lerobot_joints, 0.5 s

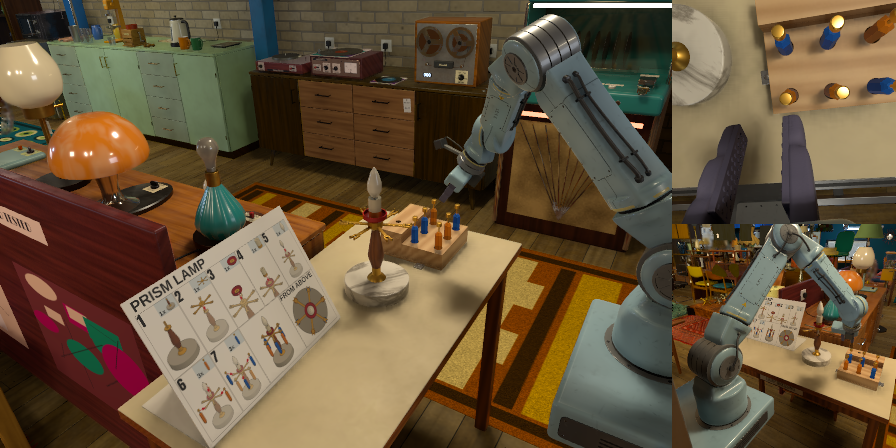R joints 6 38 -38 110 68 47 65, 560 -252 216, 51 4 -86, 7 -100 0, 27. Torso joints 525. Camera 113 850 760, 52 -71 -47, -82 -56 -6
{"j1.pos": 5.6, "j2.pos": 38.5, "j3.pos": -37.9, "j4.pos": 110.0, "j5.pos": 68.0, "j6.pos": 46.9, "j7.pos": 65.3, "grip.pos": 37, "t1.pos": 525.3}

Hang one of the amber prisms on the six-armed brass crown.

{"j1.pos": 10.3, "j2.pos": 43.6, "j3.pos": -33.0, "j4.pos": 111.6, "j5.pos": 84.3, "j6.pos": 47.8, "j7.pos": 47.8, "grip.pos": 37, "t1.pos": 524.9}
